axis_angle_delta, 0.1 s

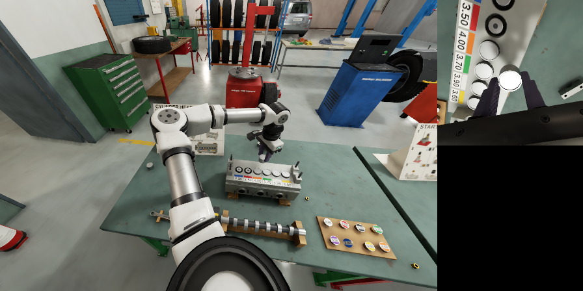R 723 -130 979, 1 0 -100, 85 53 0, 34. Base. Camera 251 12 1477, 71 10 -69, 14 -99 0

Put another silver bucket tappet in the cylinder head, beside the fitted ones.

position: -2.3 3.8 0.0; rotation: 0.00 0.03 -1.00 17.5; gripper: 0.0
base: 0.0 0.0 0.0
